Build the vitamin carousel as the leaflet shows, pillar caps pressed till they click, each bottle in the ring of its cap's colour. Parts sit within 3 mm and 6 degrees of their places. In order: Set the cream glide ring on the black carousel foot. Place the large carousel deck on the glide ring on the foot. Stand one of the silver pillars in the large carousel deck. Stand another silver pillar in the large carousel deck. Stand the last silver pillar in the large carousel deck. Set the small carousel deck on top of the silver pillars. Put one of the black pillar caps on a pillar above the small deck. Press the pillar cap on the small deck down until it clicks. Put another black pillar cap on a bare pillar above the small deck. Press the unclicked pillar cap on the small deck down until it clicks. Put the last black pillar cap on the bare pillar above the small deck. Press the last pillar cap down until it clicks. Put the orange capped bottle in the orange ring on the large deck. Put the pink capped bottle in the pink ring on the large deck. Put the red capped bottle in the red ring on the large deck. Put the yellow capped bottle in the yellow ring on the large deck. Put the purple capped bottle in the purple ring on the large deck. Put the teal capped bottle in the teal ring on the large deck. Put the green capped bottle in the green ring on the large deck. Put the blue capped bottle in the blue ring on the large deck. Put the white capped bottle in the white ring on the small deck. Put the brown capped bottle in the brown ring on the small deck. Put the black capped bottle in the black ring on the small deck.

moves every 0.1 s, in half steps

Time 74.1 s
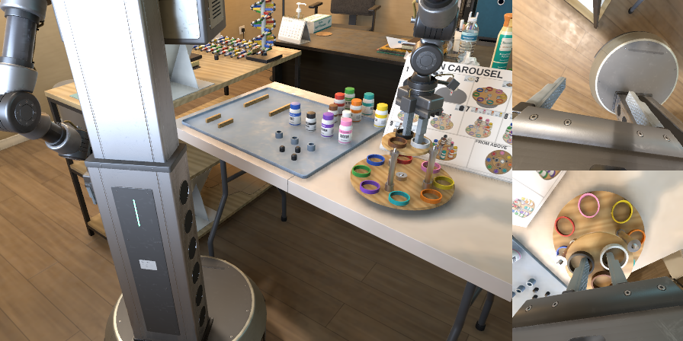C531 R598626496500600500543500410033e582505463 L374699535504600508595499470110e354590479

R474458515500496500500
R452456527500492500500
R426478544500488500500
R408506553500486500500e512516521
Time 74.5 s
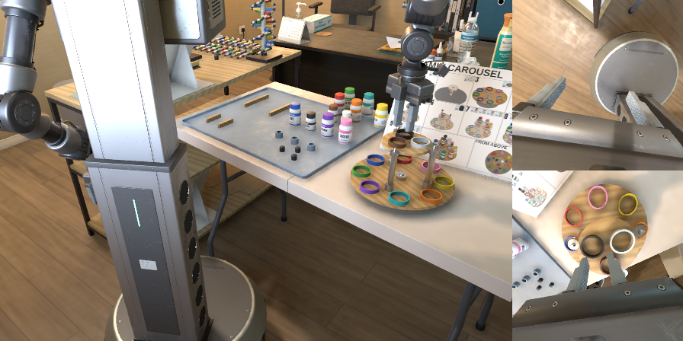C531 R591618501500600500547500412033e581502461 L374699535504600508595498469110e354590479

R397534560500484500500
R399544561500484500500
R400550559500484500500
R400552557500486500500
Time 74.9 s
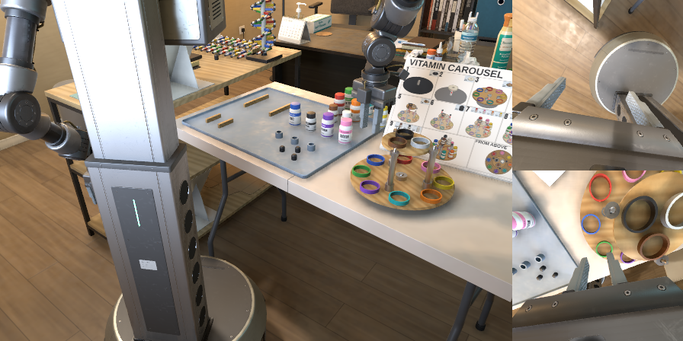C531 R572626512501600500556500417033e587509473 L374699535504600508595499470110e354590478

R400552557500486500500
R400552557500484500500
R401554555499484502500
R401554555499484502500
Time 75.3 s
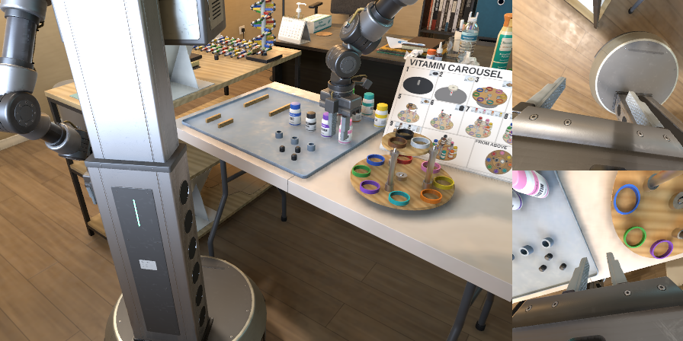C531 R552636522501600500564500423033e592522498 L374699535504600508595499470110e354590478

R403554555500486500500
R403554555500486500500
R406554552500486500500
R418548548500486500500
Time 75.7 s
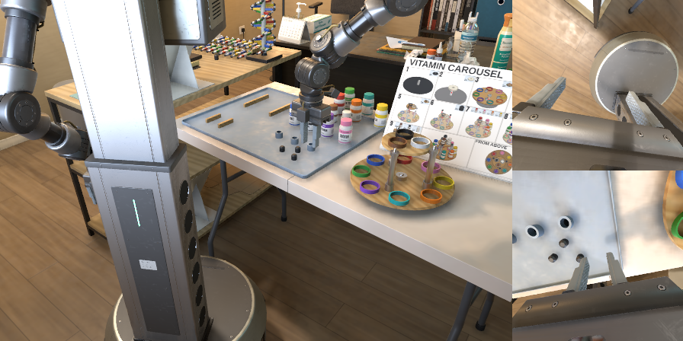C531 R534647533500600500571500429033e587539524 L374699536504600508595499469110e354590478

R439538535502490501500
R461526523502494501500
R483514507
R495504503
